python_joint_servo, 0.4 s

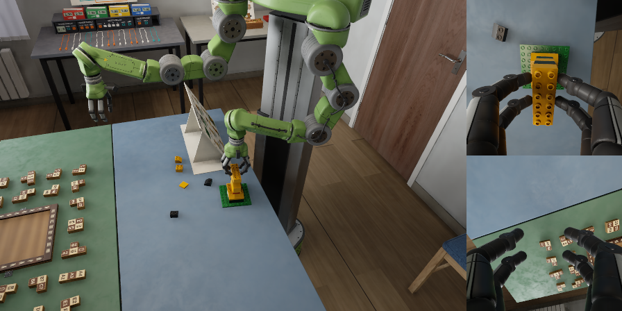R joints 34 22 54 37 120 148 44, 519 -498 323, 0 0 -100, 76 65 0, 54, tips 19 -35 147, 18 35 147, -18 35 146, -18 -35 147. L joints -47 -35 42 98 132 132 139, 261 3 145, 0 0 -100, -77 64 0, 31, tips 19 24 145, 18 -23 145, -18 -24 145, -18 23 145. Torso joints 847. Base. Camera 1037 633 1074, -59 -49 -65, -65 76 2
right.servo_j([0.601, 0.385, 0.940, 0.644, 2.088, 2.591, 0.772])
right.gripper.move(0.054)
right.move_thumb(0.019, -0.035, 0.147)
right.move_index(0.018, 0.035, 0.147)
right.move_middle(-0.018, 0.035, 0.146)
right.move_ring(-0.018, -0.035, 0.147)
left.servo_j([-0.825, -0.614, 0.732, 1.711, 2.296, 2.307, 2.422])
left.gripper.move(0.031)
left.move_thumb(0.019, 0.024, 0.145)
left.move_index(0.018, -0.023, 0.145)
left.move_middle(-0.018, -0.024, 0.145)
left.move_ring(-0.018, 0.023, 0.145)
torso.move(0.847)
base.move(0.000, 0.000, 0.000)

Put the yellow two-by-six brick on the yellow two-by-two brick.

right.servo_j([0.601, 0.386, 0.937, 0.645, 2.091, 2.589, 0.773])
right.move_thumb(0.019, -0.036, 0.146)
right.move_middle(-0.018, 0.034, 0.147)
left.servo_j([-0.826, -0.617, 0.739, 1.712, 2.290, 2.316, 2.416])
left.gripper.move(0.053)
left.move_thumb(0.019, 0.034, 0.146)
left.move_index(0.018, -0.035, 0.146)
left.move_middle(-0.018, -0.036, 0.146)
left.move_ring(-0.018, 0.034, 0.146)
